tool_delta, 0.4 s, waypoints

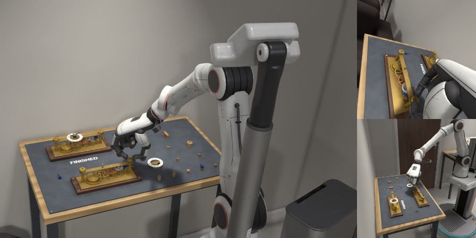R -97 993 1446, 0 100 -1, -97 1 25, 6, tips 25 46 155, 26 82 157, 9 64 89, -14 60 80, -31 59 73. Base. Camera 1067, 4 49 87, 100 -8 0

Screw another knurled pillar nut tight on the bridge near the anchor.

R500500503500500500495t501511495i502490495m500499500r500500500l501500501 B500500500
